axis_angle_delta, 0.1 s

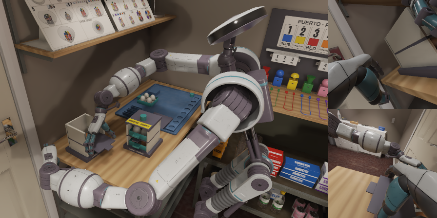R 661 179 89, -30 5 -95, 28 96 -3, 119, tips 22 -23 147, 30 145 144, 6 139 150. L 886 307 32, 43 -49 -76, -57 51 -64, 60, tips 22 -18 153, 30 -98 155, 6 -98 155. Base. Camera 94 1073 931, 23 -83 -51, -95 -29 5

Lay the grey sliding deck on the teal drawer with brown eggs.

right position: 0.0 0.0 0.8; thumb: 0.0 0.1 0.0; index: 0.0 -0.3 0.2; middle: 0.0 0.0 0.0
left gripper: 6.0; thumb: 0.0 -0.1 0.0; index: 0.0 0.0 0.0; middle: 0.0 -0.1 0.0
